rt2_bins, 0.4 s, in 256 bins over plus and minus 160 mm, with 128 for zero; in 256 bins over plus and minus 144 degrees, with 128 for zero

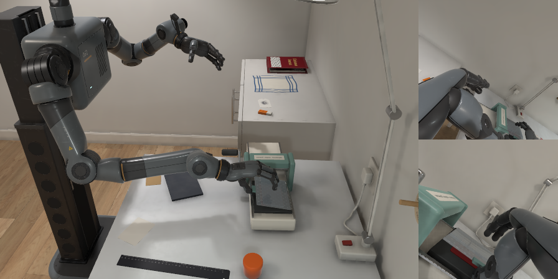R 703 -245 849, 57 6 -82, 82 9 57, 61, tips 17 6 124, 27 81 125, 6 84 125, -16 80 121. L 494 123 1123, 34 -88 -34, -89 -41 17, 96, tips 17 13 122, 29 -106 124, 6 -107 125, -18 -107 121. Camera 643 -1144 1574, -10 84 -53, 99 10 -2

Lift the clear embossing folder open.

0 144 130 162 128 129 128 96 128 126 128 128 132 128 128 129 128 127 130 128 128 128 128 128 128 128 0 128 128 128 128 128 128 128 128 128 128 128 128
